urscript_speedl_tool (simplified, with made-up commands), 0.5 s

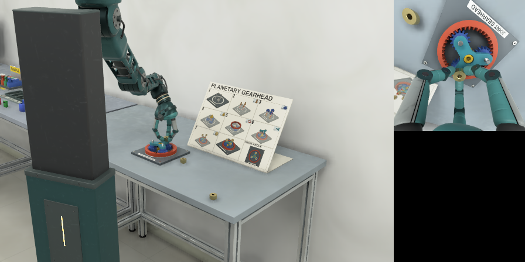R -124 680 1799, 0 100 1, -76 0 65, 19, tips 0 -18 151, 15 9 151, -16 9 151. Base. Camera 745, 0 34 94, 100 -1 0

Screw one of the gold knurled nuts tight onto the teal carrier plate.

speedl(in_tool([0.001, 0.000, -0.001, 0.02, 0.01, 0.23]), a=5)
rq_move(248)
set_thumb([0.000, -0.010, 0.008])
set_index([0.011, 0.006, 0.011])
set_middle([-0.010, 0.007, 0.013])
set_base([0.000, 0.000, 0.000])
